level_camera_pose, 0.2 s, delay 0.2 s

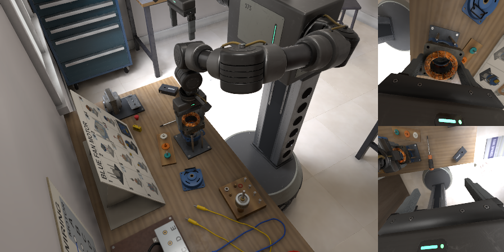R -48 519 949, 0 100 0, -53 0 85, 110. L -30 770 730, 0 100 0, -88 0 -47, 80. Base. Camera 895, -4 74 68, 100 5 0
R488630487500600500447500585110 L492693432500600500412500453080 B500500500

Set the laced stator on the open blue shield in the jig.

L492699433500600500411500454075
